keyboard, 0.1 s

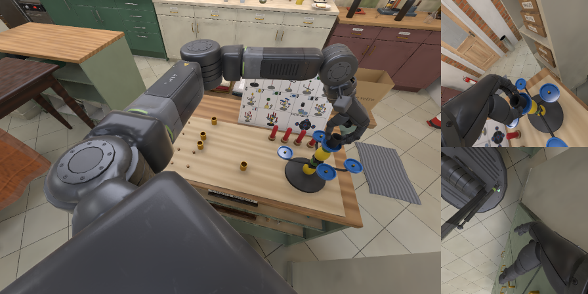R 245 721 -245, -47 48 -74, 42 86 30, 96, tips 15 -12 123, 24 105 124, 6 106 125, -10 40 66, -21 39 60. L 347 378 318, -1 100 0, -95 -1 30, 24, tips 16 -29 124, 24 -69 125, 6 -67 125, -10 -41 58, -21 -40 53. Base. Head 44 53. Camera 1455, 0 80 60, 100 0 0

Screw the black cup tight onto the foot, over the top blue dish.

L> e10 x14 thumb 0 2 0 index 0 -1 0 ring 0 -1 -1
